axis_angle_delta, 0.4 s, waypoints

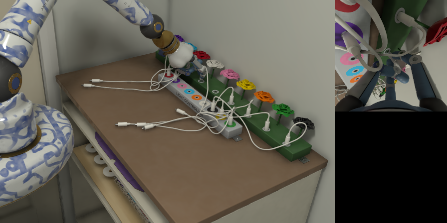R 706 82 907, 65 -17 -74, 71 -19 67, 18, tips 0 29 101, 12 4 145, -10 2 145. Base. Camera -67 -922 1585, 45 70 -55, 85 -52 4

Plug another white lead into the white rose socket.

position: -0.2 0.0 -0.8; gripper: 0.3; thumb: 0.0 0.0 0.1; index: -1.8 -0.2 -0.9; middle: 1.8 -0.1 -0.9
base: 0.0 0.0 0.0
